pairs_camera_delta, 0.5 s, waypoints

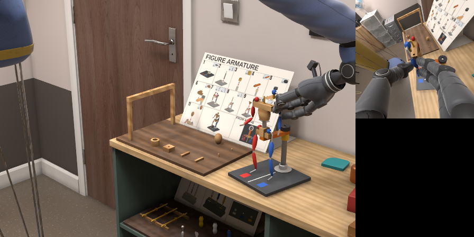R 303 -27 1666, -58 37 72, 81 15 57, 7, tips 0 -14 177, 15 11 179, -15 20 178. Base. Camera 825, -1 -94 -35

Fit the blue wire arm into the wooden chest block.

position x=+0 y=+10 z=+3 rotation rx=-0.1 ry=+0.4 rz=-0.3 grip=-7 thumb thumb_x=+0 thumb_y=+5 thumb_z=-1 index index_x=+0 index_y=-9 index_z=-3 middle middle_x=+0 middle_y=+0 middle_z=+0 | base forward=+0 left=+0 turn_left=+0.0
